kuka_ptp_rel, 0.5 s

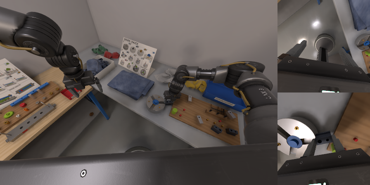R joints 79 35 -106 96 -69 -11 -29, 498 -268 71, 0 0 -100, -1 -100 1, 52. L joints 129 32 -127 128 -59 18 -168, 430 239 321, 0 0 -100, 22 -98 0, 110. Torso joints 875. Base. Camera 124 -4 712, 60 -3 -80, -6 -100 0

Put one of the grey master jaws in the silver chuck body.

R: PTP_REL {A1 -0.50, A2 -1.06, A3 0.99, A4 0.17, A5 -1.16, A6 -0.33, A7 6.80}
R: GRIP(41.7)
